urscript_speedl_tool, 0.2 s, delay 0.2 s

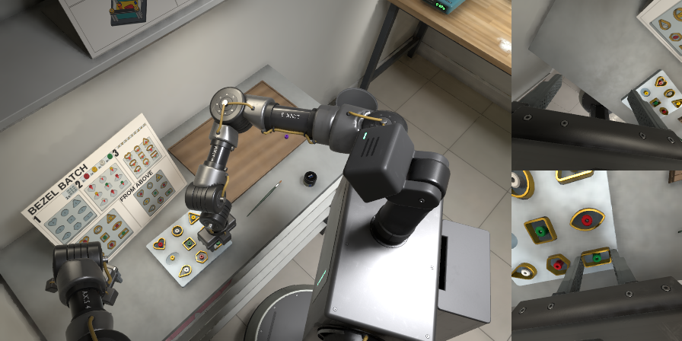R -63 1239 489, 0 100 0, 71 0 70, 45. L -320 1077 262, 0 100 0, 27 0 96, 110. Base. Camera 1267, 4 86 52, 100 -4 0

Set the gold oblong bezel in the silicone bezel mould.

speedl(in_tool([0.000, 0.000, 0.000, 0.00, 0.00, 0.00]), a=5) # right
rq_move(116) # right
speedl(in_tool([0.000, 0.000, 0.000, 0.00, 0.00, 0.00]), a=5) # left
rq_move(0) # left
set_base([0.000, 0.000, 0.00])
